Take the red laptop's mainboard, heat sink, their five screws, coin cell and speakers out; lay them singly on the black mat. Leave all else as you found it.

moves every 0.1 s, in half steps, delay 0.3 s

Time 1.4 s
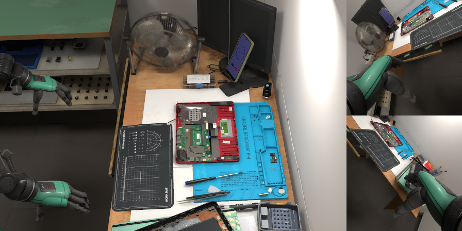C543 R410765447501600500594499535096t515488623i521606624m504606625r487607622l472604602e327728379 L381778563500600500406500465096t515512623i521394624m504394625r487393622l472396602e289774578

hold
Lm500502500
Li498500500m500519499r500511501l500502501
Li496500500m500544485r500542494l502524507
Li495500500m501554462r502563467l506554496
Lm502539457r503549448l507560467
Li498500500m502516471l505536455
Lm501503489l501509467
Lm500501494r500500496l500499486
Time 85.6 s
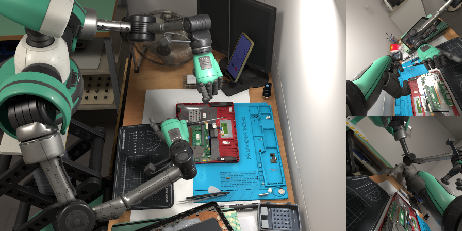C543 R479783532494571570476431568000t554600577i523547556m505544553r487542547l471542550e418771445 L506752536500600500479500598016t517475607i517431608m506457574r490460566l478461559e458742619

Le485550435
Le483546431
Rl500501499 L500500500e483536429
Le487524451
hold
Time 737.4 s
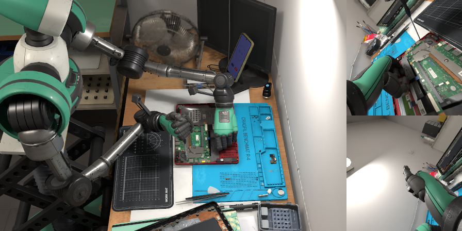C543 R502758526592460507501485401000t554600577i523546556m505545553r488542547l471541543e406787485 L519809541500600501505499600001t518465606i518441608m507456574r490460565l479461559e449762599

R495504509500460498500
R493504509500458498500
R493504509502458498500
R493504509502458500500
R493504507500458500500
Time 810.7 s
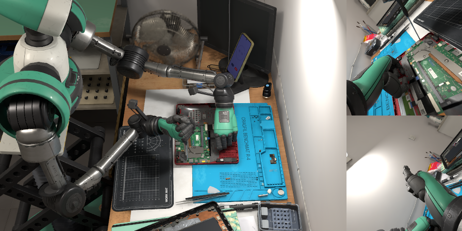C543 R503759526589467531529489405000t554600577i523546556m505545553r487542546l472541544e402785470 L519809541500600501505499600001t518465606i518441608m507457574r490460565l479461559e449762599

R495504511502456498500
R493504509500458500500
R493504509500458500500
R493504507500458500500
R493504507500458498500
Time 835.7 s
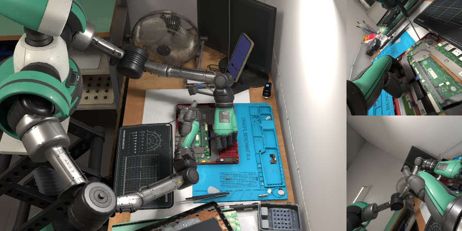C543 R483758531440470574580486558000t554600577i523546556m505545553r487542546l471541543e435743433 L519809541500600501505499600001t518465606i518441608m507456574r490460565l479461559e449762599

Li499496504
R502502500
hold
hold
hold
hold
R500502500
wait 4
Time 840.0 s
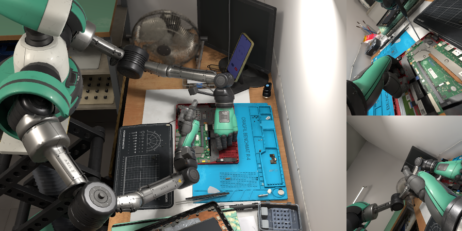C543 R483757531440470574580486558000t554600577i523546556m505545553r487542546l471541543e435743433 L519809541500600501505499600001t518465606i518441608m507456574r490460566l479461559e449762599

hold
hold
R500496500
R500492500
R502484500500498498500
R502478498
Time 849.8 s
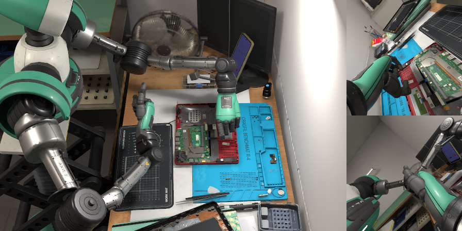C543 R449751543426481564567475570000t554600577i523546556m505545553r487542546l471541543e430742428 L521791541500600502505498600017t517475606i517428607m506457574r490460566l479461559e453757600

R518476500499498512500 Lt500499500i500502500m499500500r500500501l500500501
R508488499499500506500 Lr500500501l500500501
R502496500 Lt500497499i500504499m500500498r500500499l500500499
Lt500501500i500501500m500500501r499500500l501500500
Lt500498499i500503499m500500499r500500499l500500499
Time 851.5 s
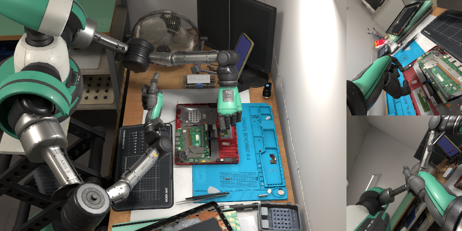C543 R455743543427471561567487573000t554600577i523546556m505545553r487542546l471541543e432739428 L522787541499600502505498600014t517474606i517432607m506457574r490460566l478461560e454755599

B495459501
B495462501
B497472500
B499486500
hold
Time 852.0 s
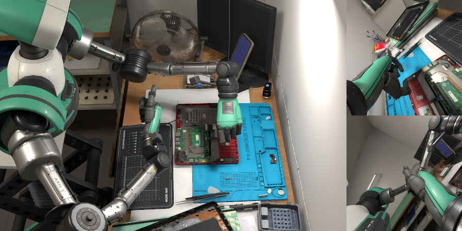C543 R453743525426471561566486573000t554600577i523546556m505545553r487542546l471541543e431739411 L520787523499600502505498600014t517474606i517432607m506457574r490460566l478461560e452755582

hold
hold
hold
hold
hold
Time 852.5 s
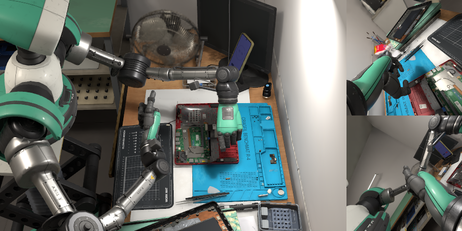C543 R453743523426471561566487574000t554600577i523546556m505545553r487542546l471541543e431739408 L520787521499600501505499600014t517474606i517432607m506457574r490460566l478461560e452755579

hold
R502504500501500492500 L498490502494498501500
R508512497502500482500 L494480503490496499500e494506521
R516522494503498470500 L490464503480494498500e490510537
R520528494504498457500 L487450507472490497500e485514548
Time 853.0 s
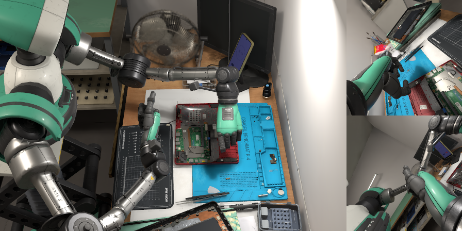C543 R453743522426472561566485573000t554600577i523546556m505545553r487542546l471541543e431739408 L520787520499600500505500600014t517474606i517432607m506457574r490460566l478461560e451756579

R523534492507498447500 L485440508466488497500e479518550
R525538491506498441500 L483436508464488498500
R525540489506496439500 L481434508462488500500
R523540490506496439500 L480434506460488500500
R523542490506496439500 L480436506462488498500
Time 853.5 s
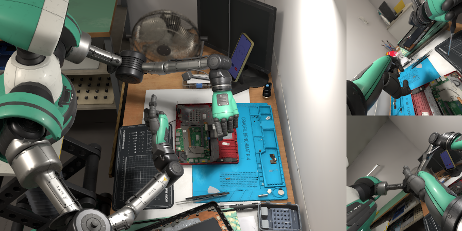C543 R457751521420495560556462573000t554600577i523546556m505545553r487542546l471541543e434741411 L517776521502598480498520598014t517474606i517432607m506457574r490460566l478461560e448758588

R523542490506498439500 L480442506464490498500
R523540490508498439500 L480456502470492499500
R521540488508498439500 L480472496478494500500
R521540488506496439500 L479490490488496499500
R521542488506496441500 L477502488
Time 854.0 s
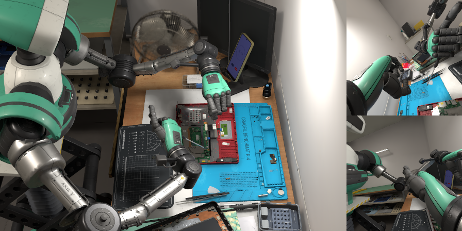C543 R464764517428538558522433571000t554600577i523546556m505545553r487542546l471541543e440742417 L512758521508585448489553584014t517474606i517432607m506457574r490460566l478461560e439767593

R519540490506498443500 L477510486
R515536490505498449500 L477514486
R511526493502498462500 L479514486
R508518495501500474500 L479512488
R504508498501500486500 L485508491
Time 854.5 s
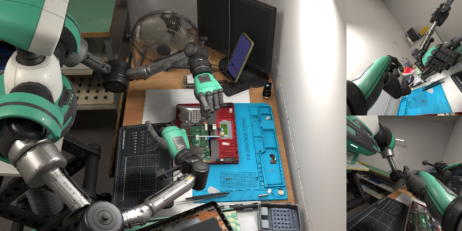C543 R470776515453565560484427566000t554600577i523546556m505545553r487542546l471541543e441743418 L506759518509582444487557581014t517474606i517432607m506457574r490460566l478461560e433772592

L489506495
hold
R500500500
hold
hold
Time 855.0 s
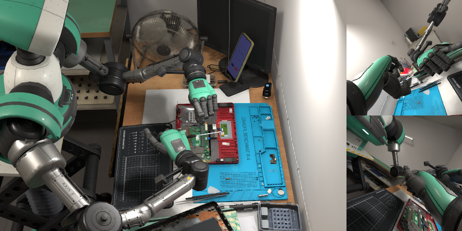C543 R472778514461570560475429566000t554600577i523546556m505545553r487542546l471541543e440743417 L503761516509582444487557581014t517474606i517432607m506457574r490460566l478461560e431774592

L498500498
L494502497
L491502495
L491504495
L489504495
L489504493
L489502493
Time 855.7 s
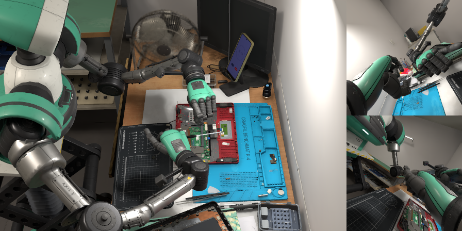C543 R472778514461569560475429566000t554600577i523546556m505545553r487542546l471541543e440743417 L502761515509582444487557581014t517474606i517432607m506457574r490460566l478461560e430774592

L491504493
L491506493
L491506493
L489504495
L491506495
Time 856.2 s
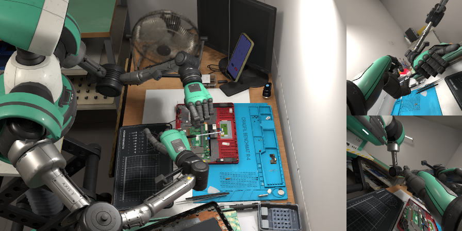C543 R472778514461569560475429566000t554600577i523546556m505545553r487542546l471541543e440743417 L499763513509582444487557581014t517474606i517432607m506457574r490460566l478461560e428775592

L495508492
L497508492
L497508492500500502500
L497510492
L497510492
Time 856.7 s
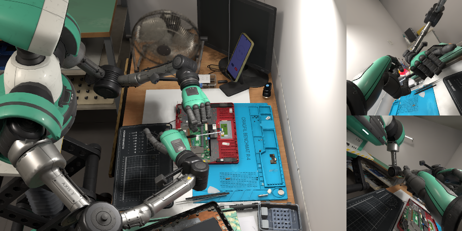C543 R472778514461569560475429566000t554600577i523546556m505545553r487542546l471541543e440743417 L498764512509582443487557581014t517474606i517432607m506457574r490460566l478461560e426776592

L497510494
L497508494
L499508492
L499508492
L499506494
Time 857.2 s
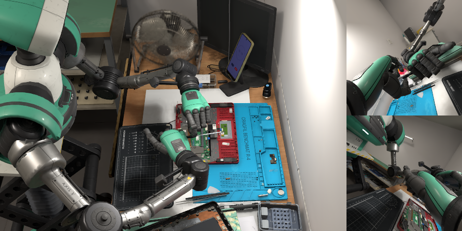C543 R472778514461569560475429566000t554600577i523546556m505545553r487542546l471541543e440743417 L497767510509582444487557581014t517474606i517432607m506457574r490460566l478461560e426777591

L498504498
hold
hold
L500498500
hold
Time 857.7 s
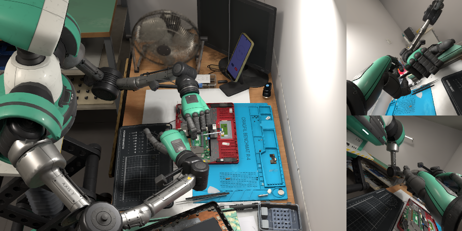C543 R472778514461569560475429566000t554600577i523546556m505545553r487542546l471541543e440743417 L497769509509582444487557581014t517474606i517432607m506457574r490460566l478461560e425777590

hold
hold
L500498498
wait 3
Lt500495500i500505500
hold
Lt501496500i501505500
Li501505500
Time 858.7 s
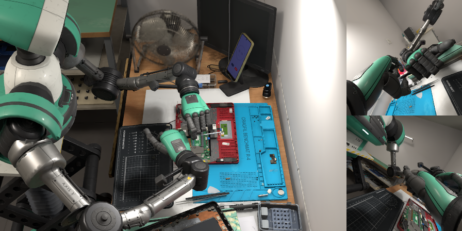C543 R472778514461569560475429566000t554600577i523546556m505545553r487542546l471541543e440743417 L497768508509582444487557581014t517474606i517432608m506457574r490460566l478461560e425777590

Lt500499500i500505500
Lt500498500i500505500
Lt500497500i501505500
Lt500496500i501505500
Lt500496500i501505500
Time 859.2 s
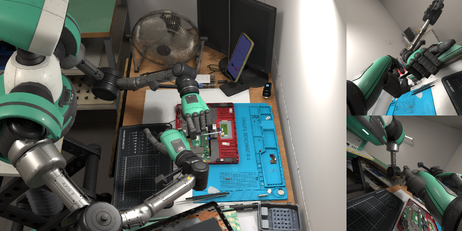C543 R472778514461569560475429566000t554600577i523546556m505545553r487542546l471541543e440743417 L497768508509582444487557581005t518469607i518440608m506457574r490460566l478461560e425777590

Lt500500499i500501499
Lt500497497i500504497m500500498r500500498l501500498
Lt501494496i501506495m500500497r500500497
Lt501493496i501507496m500500497r500500497l501500497
Lt501493497i501508496m500500497r500500497
Lm500500497r500500497l501500497
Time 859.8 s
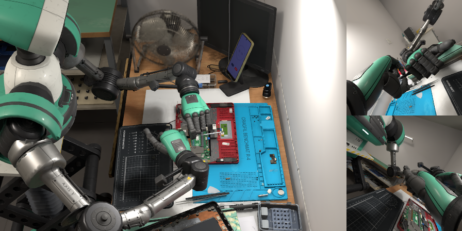C543 R472778514461569560475429566000t554600577i523546556m505545553r487542546l471541543e440743417 L497768508509582444487557581000t517466606i519445608m506457573r490460565l479461559e425777590

Lt501493497m500500497r500500497
Lm500500497r500500497l500500498
Lm500500497r500499497l500500498
hold
Lm500500497r500499498l500499498
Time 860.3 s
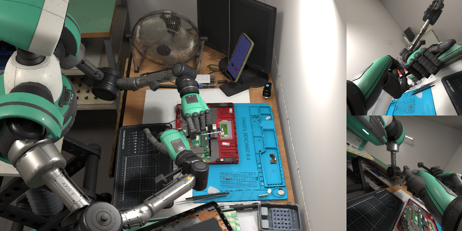C543 R472778514461570560475429566000t554600577i523546556m505545553r487542546l471541543e440743417 L497768508509582444487557581000t518465606i519446607m506457569r490460561l479461555e425777590

hold
Rt501500500i500500501m500500501r500500502l500499502
Rt504499501i499500520m500499522r501497522l501498518 Lm500499499r499499499l500499499
Rt506498502i499518542m500516547r501511545l500509537
Rt507497502i500531543m499536551r499536553l496529542
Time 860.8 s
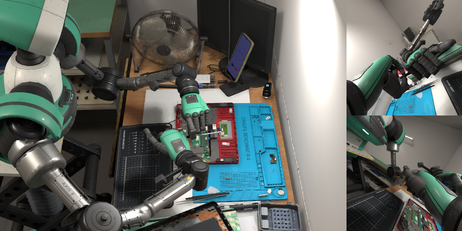C543 R472778514461570560475429566000t554600577i523546556m505545553r487542546l471541543e440743417 L497768508509582444487557581000t518465606i519445607m506456564r491459557l479460552e425777590

Rt507497501m500536532r499534534 Lr500498499l500499500
Ri501516508m500522511l497517509
Rt502499500i500509502m500511503r499511502l499507502
hold
hold
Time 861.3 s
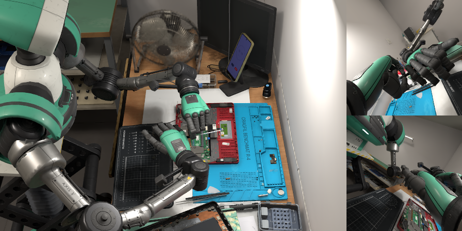C543 R472778514461570560475429566000t563596580i523574604m505576609r487570604l469564590e440743417 L497768508509582444487557581000t518465606i519446608m506456563r490457556l478458551e425777590

hold
R500496500
R502490498
R504480496
R506474495
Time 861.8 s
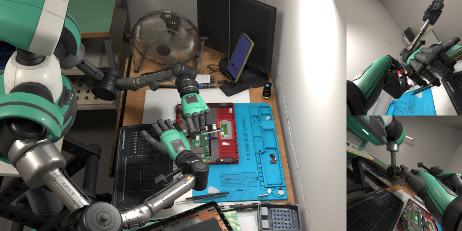C543 R472778514461570560475429566000t564596580i523580605m505584611r486578605l469569591e440743417 L497768508509582444487557581000t518465606i519446608m506456563r490457556l478458551e425777590

R505468493
R507464493
R509456489
R513450485
R516444478
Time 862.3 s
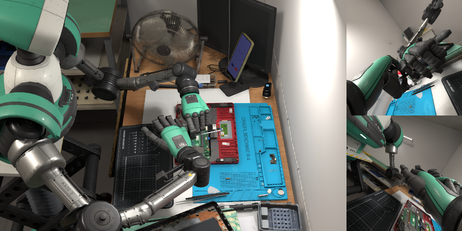C543 R473772513461570560475429566000t564596580i523580605m505584611r486578605l469569591e440740416 L497768508509582444487557581000t518465606i519446608m506456563r490457556l478458551e425777590

R517442472
R516446460
R515454448
R510464439
R508472437
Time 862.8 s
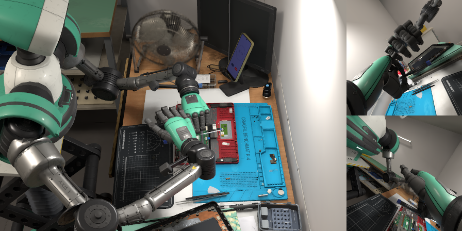C543 R477758506461570560475429566000t564596580i523580605m505584611r486578605l469569591e440735413 L497768508509582443487557581000t518465606i519446608m506456563r490457556l478458551e425777590

R505482449
R503488466
R500494484
hold
R500500500
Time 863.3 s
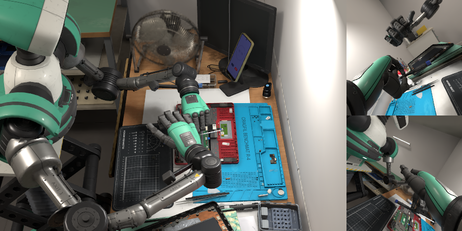C543 R479752493461569561475429566000t564596580i523580605m505584611r486578605l469569591e436731409 L497768508509582444487557581000t518465606i519446608m506456563r490457556l478458551e425777590

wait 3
L504508500504500500500
L510520497512498501500
L519540492522498504500
L525554489533500507500
L531566487539500506500
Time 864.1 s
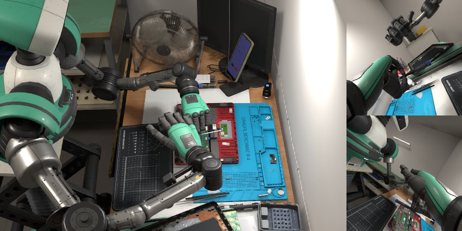C543 R479751492461569560475429566000t564596580i523580605m505584611r486578605l469569591e436731408 L498770508509583445487556582000t518465606i519446608m506456563r490457556l478458551e426777590

L535572484543500506500e556460496
L535574484545498508500e560454494
L535574488543498508500e561450490
Re502494498 L529568489537498504500e546462477
L523562492528500503500e529474471
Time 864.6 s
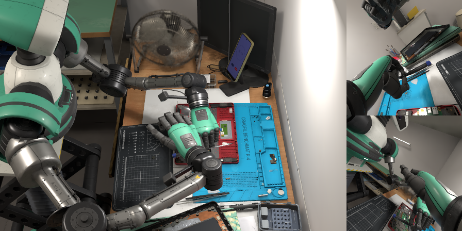C543 R479751492461569560475429566000t564596580i523580605m505584611r486578605l469569591e436731408 L505786506504596474484527595000t518465606i519446608m506456563r490457556l478458551e438769588

L513550493516500502500
L506542497508500499500
L500536500
L500532500
L500522500
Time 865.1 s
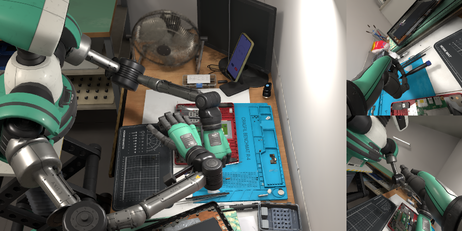C543 R479751492461569560475429566000t564596580i523580605m505584611r486578605l469569591e436730408 L511802505499600499483501599000t518465606i519446608m506456563r490457556l478458551e445763583

L500514500
L500506500
hold
hold
hold
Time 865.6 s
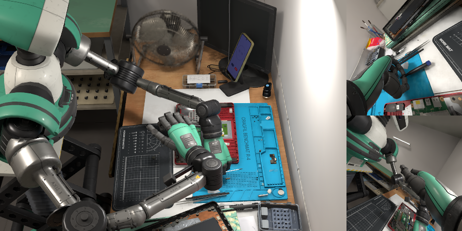C543 R479751492461569560475429566000t564596580i523580605m505584611r486578605l469569591e436730408 L511808505500600499483501599000t518465606i519446608m506456563r490457556l478458551e444764582

L498502500
L498504500
L500506500
L500506500
L500508500
L498508500
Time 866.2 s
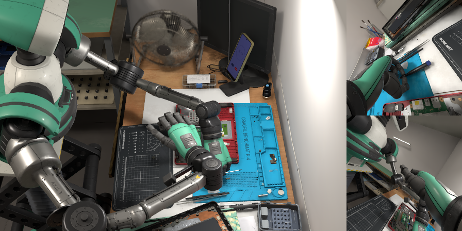C543 R479751492461569560475429566000t564596580i523580605m505584611r486578605l469569591e436730408 L511809505500600499483501599000t518465606i519446608m506456563r490457556l478458551e444764582

L498506500
L500506500
L500508500
L500508500
L500498500
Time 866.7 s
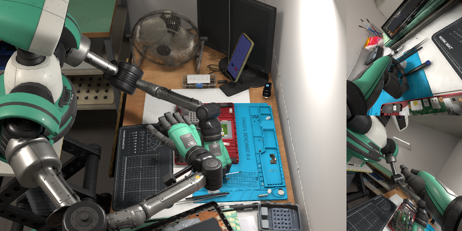C543 R479751492461569560475429566000t564596580i523580605m505584611r486578605l469569591e436730408 L511811505500600499483501599000t518465606i519446608m506456563r490457556l478458551e444765581

hold
hold
hold
hold
hold
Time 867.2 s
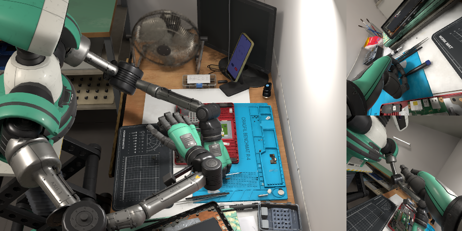C543 R479751492461569560475429566000t564596580i523580605m505584611r486578605l469569591e436730408 L511811505500600499483501599000t518465606i519446607m506456563r490457556l478458551e444765581

Lt500496499i501505498
Lt500499500i500501500
L498500500t500501500i500499500
Lt500501499i500498499
Lt500502499i500498499
Lt500503500i499498500
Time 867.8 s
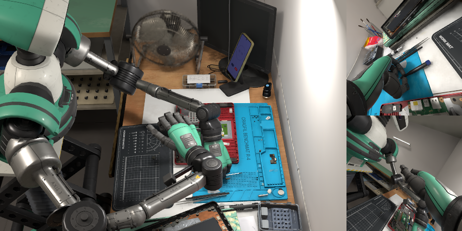C543 R479751492461569560475429566000t564596580i523580605m505584611r486578605l469569591e436730408 L511811505500600499483501599001t517466607i519445608m506456563r490457556l478458551e444765581

Lt500507501i499491500m500501503r500502502l500501502
Lt500507501i499490500m500500506r500501504
Lt500504500i499492500m500500506r500503504l501502505
Lt500502500m500500506r500501505l500501504
Li500500501m500501505r500500504l500500503
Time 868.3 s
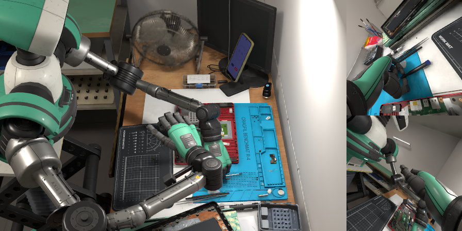C543 R479751492461569560475429566000t564596580i523580605m505584611r486578605l469569591e436730408 L511811505500600499483501599010t517472606i518438607m506456565r490458557l478459552e444765581

Lt499500500m500500504r500500505l501501504
Lt500498499i500502499l501501503
L500500500t500499500i499500500
Li500499500
hold
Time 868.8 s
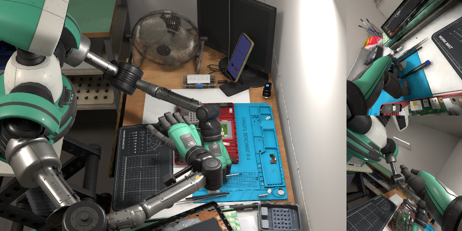C543 R479751492461569560475429566000t564596580i523580605m505584611r486578605l469569591e436730408 L511811505500600499483501599014t517474606i517433608m506457574r490460565l479461559e444765581

hold
L500494500t500496500i500504500
L500490500t500495500
L500480500i500505500
L500470500i500505500
L500456502t500499500
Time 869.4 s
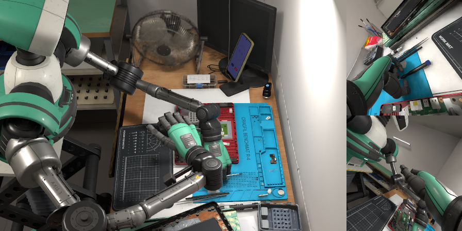C543 R479751492461569560475429566000t564596580i523580605m505584611r486578605l469569591e436730408 L511811505500600499483501599012t517473606i517434607m506456574r490460566l479461560e444765581

L500446504500498500500t500498500i500503500
L500442520500494502500t500497500
L500448538500490502500t500500499i500502499
L501460566500486500500t501497498i501505498m500500498r500500498l500500498
L503474588500480500500t500501500i500501500m500500501r500500501l501500500
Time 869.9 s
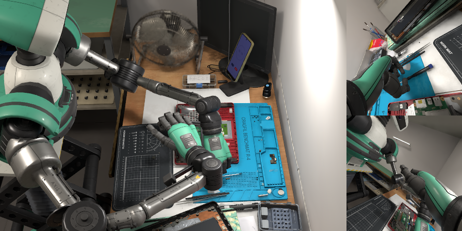C543 R479751492461569560475429566000t564596580i523580605m505584611r486578605l469569591e436730408 L511801505501600499482501598004t517467606i518441608m506456574r490460566l479461560e445763584

L502484602500476500500t500498500i500502500m500500499r500500499l501500500
L503486606500474502500t500500501i500498501m500500501r500500501l500500501
L503488608502474502500t500499501
L503492606502476502500
L502502602500478500500
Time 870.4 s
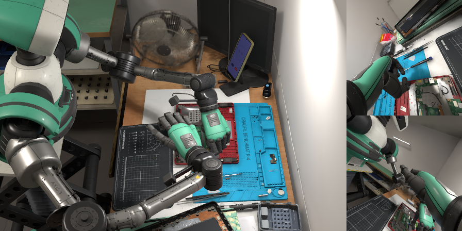C543 R479751492461569560475429566000t564596580i523580605m505584611r486578605l469569591e436730408 L511793525501600499466501594000t517465606i519443607m506456573r490460565l479461559e439764600

L502510600500480500500
L502522598500482500500
L503528594500482500500
L503532594502484502500
L503530592502484502500
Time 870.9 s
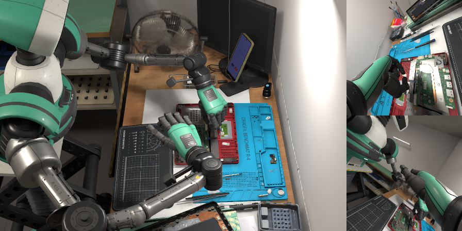C543 R479751492461569560475429566000t564596580i523580605m505584611r486578605l469569591e436730408 L512793549500600499449501586001t518465607i519442608m506456574r490460566l478461560e431764612

L501532590500484500500
L500532582500486500500
L500532562500490500500
L502528540502492500500
L502522520
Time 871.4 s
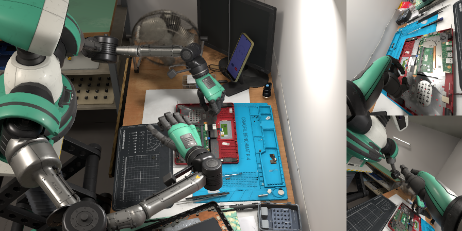C543 R479751492461569560475429566000t564596580i523580605m505584611r486578605l469569591e436730408 L512801575500600499436501577001t518465607i519442608m506456574r490460566l478461560e420763623

L501512506
L500506500
hold
hold
hold
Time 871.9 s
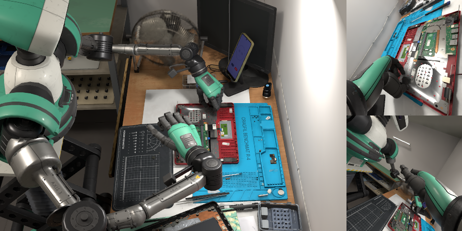C543 R479751492461569560475429566000t564596580i523580605m505584611r486578605l469569591e436730408 L513807582500600500433500574001t518465607i519442608m506456574r490460566l478461560e418763624

hold
L498502500
L498506500
L500510500
L500510500
L500510500
hold
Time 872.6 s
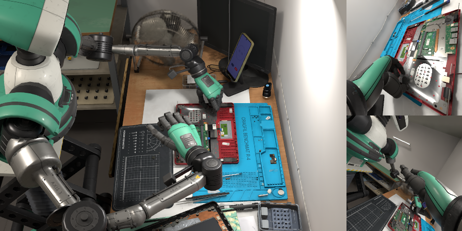C543 R479751492461569560475429566000t564596580i523580605m505584611r486578605l469569591e436730408 L512808582500600500433500574001t517465607i519442608m506456574r490460566l478461560e417763624

L500506500
L500504500
L498504500
L500504500
L500504500
